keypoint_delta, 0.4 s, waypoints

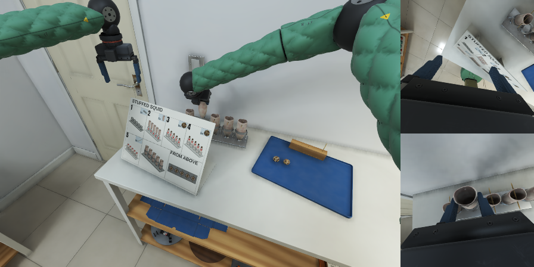R 12 436 785, 23 73 64, 94 0 -34, 44. L -295 266 653, 0 100 0, 100 0 0, 110. Base. Camera 641, 0 63 77, 100 0 0

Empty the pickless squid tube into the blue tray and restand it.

R499516501509501496491501502 L499501500
